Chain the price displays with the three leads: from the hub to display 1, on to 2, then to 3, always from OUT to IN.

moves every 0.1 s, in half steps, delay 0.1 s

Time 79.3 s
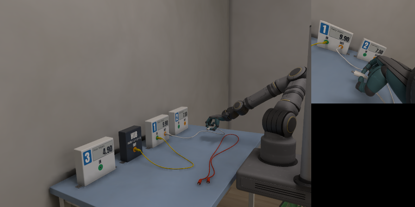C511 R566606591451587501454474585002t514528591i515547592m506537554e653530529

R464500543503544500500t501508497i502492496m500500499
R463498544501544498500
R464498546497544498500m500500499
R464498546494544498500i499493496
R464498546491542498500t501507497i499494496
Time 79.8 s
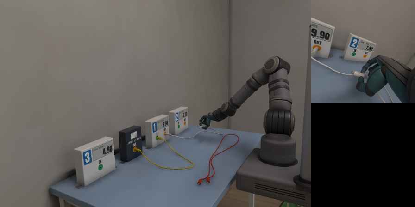C511 R557606603455588518489475596002t513528591i516546592m506537553e627519531

R463500544488542499500i500494497
R464502543484542498500t501506497e414504503
R465506541483540499500i501495497e425514508
R465510541480538500500e438522518
R465512541479538504500
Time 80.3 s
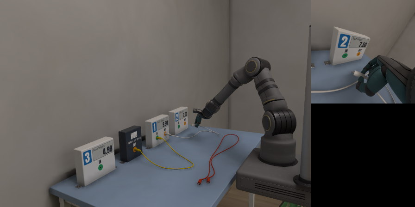C511 R550607613461590520517486597002t513527591i515547592m506537553e608521532

R468514541478538506500i501494497
R469518539477538507500t502508497
R470522538475536509500i502493496
R470524538476536512500
R474522536479532511500i501493496
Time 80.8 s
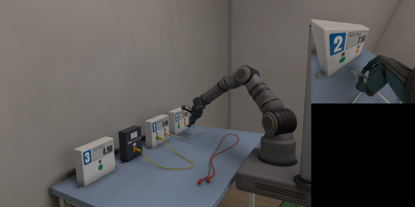C511 R542612623461591514548508587001t514528591i517547592m506537553e601532542

R478520531481528508500
R486516522487520507500
R489510514491514505500
Rt501506497i501494497
R498500503t501504498i501496498
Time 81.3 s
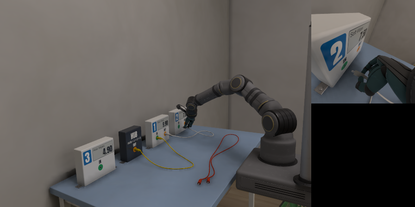C511 R539615627458590511558517579002t514528591i515547592m506537553e598541547

Ri501497499m500500501
Rm500500502
Rm500500503
Ri500496498
hold
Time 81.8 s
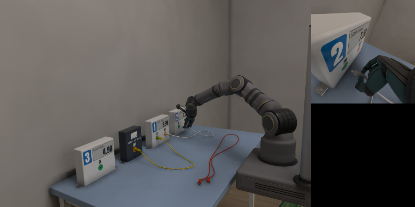C511 R539615627458590511558517579002t515527591i516547592m506537556e598541547

hold
hold
R498500503500504500500
R493500505500506500500
R488500509502508501500
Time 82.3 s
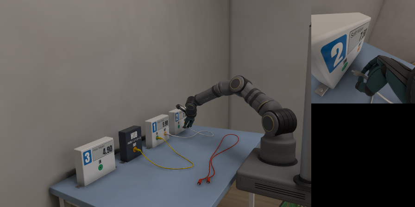C511 R539615627459590512560517578002t515527591i515547592m506537556e597542547

R487500510502510501500
R486500512
R486498512500506500500
R488498509
R488498506
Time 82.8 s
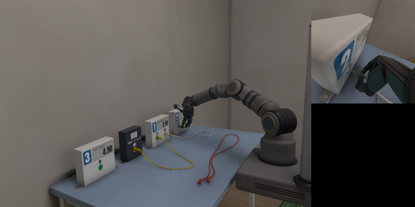C511 R536615630459590514564517575002t515527591i515547592m506537556e593546548

R491500505
R491500505t500505498i501495497
R489500507t500508497i501492496
R488500506500502500500t501512495i502489493m500500499
R486500505500504500500t503514493i503487491m500500498
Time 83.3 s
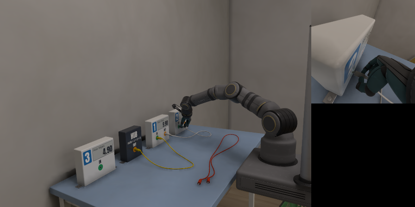C511 R534615631459590515565517574001t512528590i516547592m506537555e591549548

R485500503500504500500t504516492i503486490
R483500502500504500500t505517491i503484489m500500498
R482500504500504500500t505518490i503483488
R482500504500506500500
R482502504
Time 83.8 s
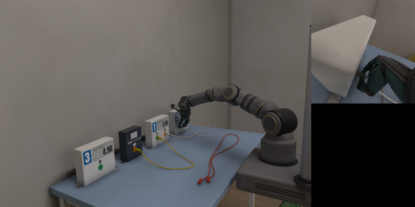C511 R532615631460590516568517572000t511529590i516547591m506537553e588553548

R482502504500504500500
hold
R483502502
hold
R486502502
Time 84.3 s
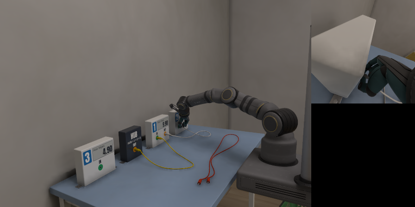C511 R532615632461590517569517570000t509530589i516547591m506537553e587555548

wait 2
R492500501
R497500500t506513494i503486492
R499500502t502505498i501495498
R497500500t500499500i500501500
hold
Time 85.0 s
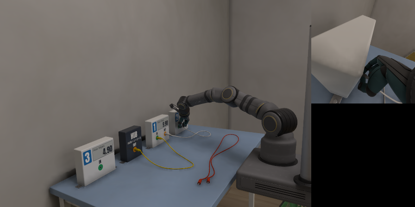C511 R532614632460590517569517570001t509529590i516547592m506537553e587553548

Rt500498500i500502500
Rt500498500i500502500
Rt500494500i499507500m500500501
Rt502492502i498510499m500499505
Rt504495501i499508499m500499506
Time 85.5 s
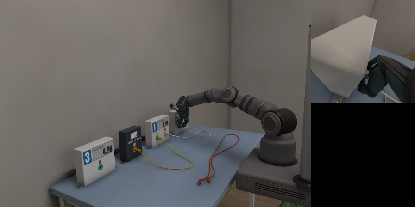C511 R531615632460590517569517571010t509523590i515555592m506537554e587554548

Ri499503500m500499506
Rt503500500m500500505
R502496501t502500500
R503490500
R507480498503498502500
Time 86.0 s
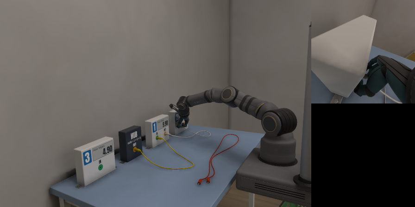C511 R532614632460590517569517571013t513521591i514558592m506536562e587553548

R512474494506496505500
R520468490514492508500
R528470484520488513500
R533472477523484516500
R533474477522484517500
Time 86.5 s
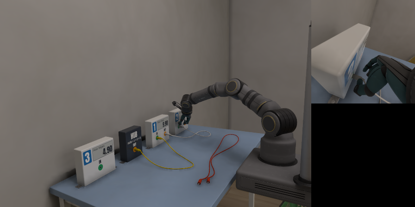C511 R536607629452584524562513577013t514521591i514558592m506536562e596538545

R525482481517486514500
R518488486511490509500
R509496492506494505500
hold
R500500500
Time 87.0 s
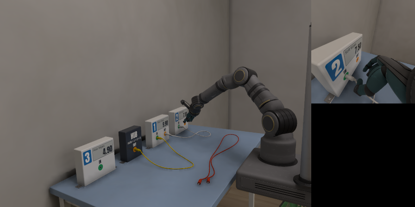C511 R540605626444578528555510583013t514521591i514558592m506536562e600530540

hold
hold
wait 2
B500496500
B501484500
B502468500
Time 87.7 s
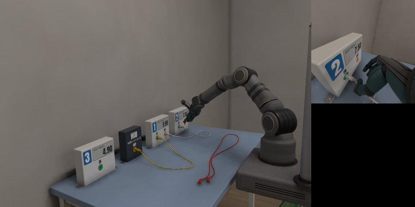C511 R540604628444578528556510583013t514521591i514558592m506536562e601530542

B503454499
B503448499
B502449499
B502456500
B502470500
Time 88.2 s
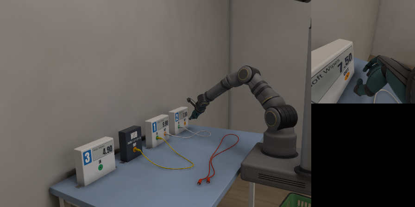C511 R554605650444578528556510582013t514521591i514558592m506536562e614530563

B501487500
hold
hold
hold
hold
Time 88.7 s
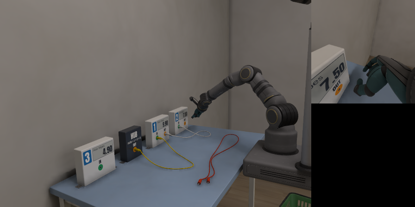C511 R555604653444578528556510582013t514521591i514558592m506536562e616530566

hold
hold
R499500489502498501500
R498500476502494504500
R495502451505486506500
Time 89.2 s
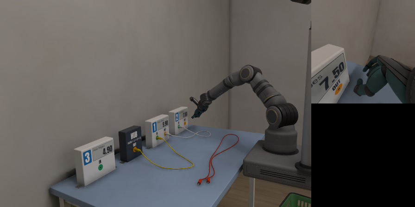C511 R555605651443578528554510583013t514521591i514558592m506536562e616528565

R494504429507478511500
R492506405507472513500
R492508393506470515500e537462468
R491508384506468515500
R490506383508466516500
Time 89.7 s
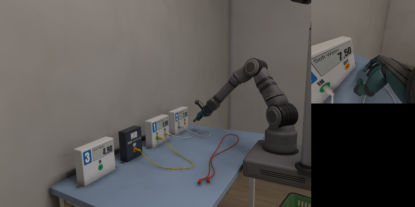C511 R554606630431570519535509593013t514521591i514558592m506536562e622520557

R486502381508464516500
R485500382505464516500
R484498384503462515500
R482500387503462512500
R473500388503462510500e529500502
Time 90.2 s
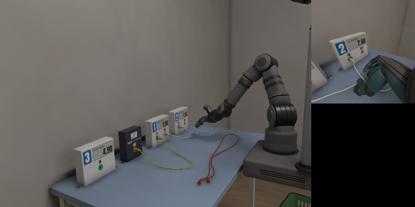C511 R550606602421561501506507600013t514521591i514558592m506536562e632517555

R466500390501462508500e521504506
R461498391501460506500
R457498393502458504500
R454498393503458502500
R454500393503460500500
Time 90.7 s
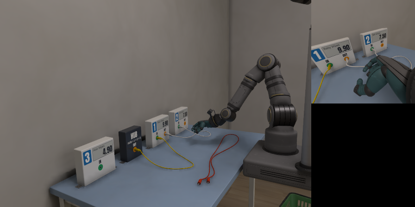C511 R541606575422558477475505597013t514521591i514558592m506536562e633517556

R455500392504462495500
R456500390505464494500
R459498390506466492500
R463498388507466491500
R472500387509466489500
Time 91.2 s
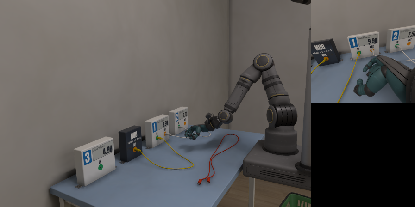C511 R532606549435564459448503586013t514521591i514558592m506536562e625516552

R478502384510468490500
R487504383511468489500
R492504383513470487500
R498504382513470487500
R502506383514470488500
